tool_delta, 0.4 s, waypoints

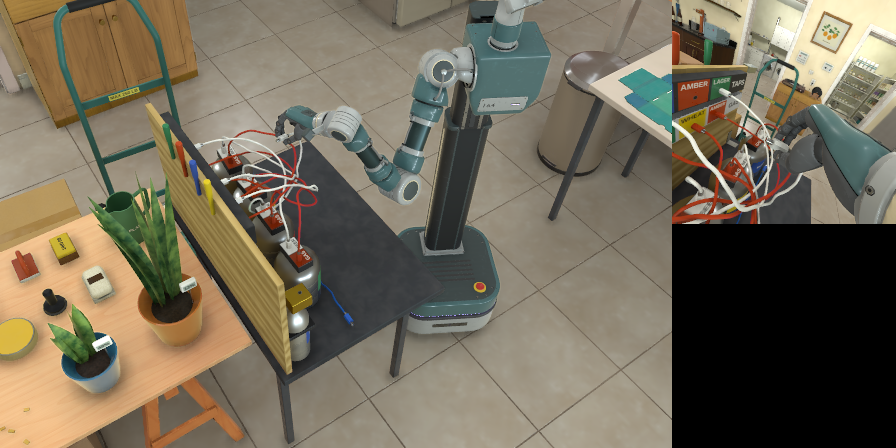R -133 1222 1323, -48 87 11, -57 -41 71, 11, tips 15 33 124, 24 59 125, 6 61 124, -10 43 56, -22 42 51. Base. Camera 2334, 1 77 64, 100 -1 0

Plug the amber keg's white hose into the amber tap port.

R521538519513506513489t502515495i498491497m500494497r500500500l500500500 B500500500
